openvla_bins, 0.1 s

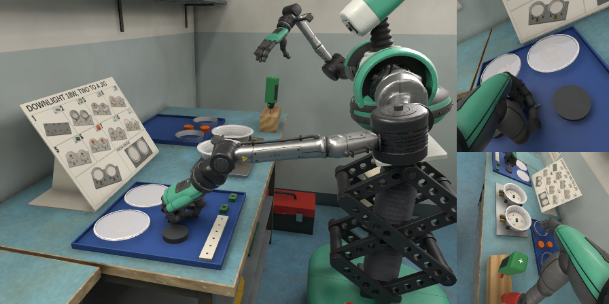R 195 -369 1405, -1 93 36, -72 24 -65, 96, tips 15 -37 106, 21 129 107, 4 131 108, -13 131 104, -31 124 84. L -109 161 822, 1 82 57, 100 0 -2, 0, tips 18 -36 106, 19 -54 107, 6 -44 67, -10 -40 60, -21 -40 54. Base. Camera 1229, 0 -93 -36

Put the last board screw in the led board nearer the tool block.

128 128 128 128 128 128 255 128 128 128 128 128 128 128 128 128 128 128 128 128 128 128 128 126 127 128 128 128 1 128 127 128 128 128 128 128 128 128 128 128 128 128 128 129 128 128 128
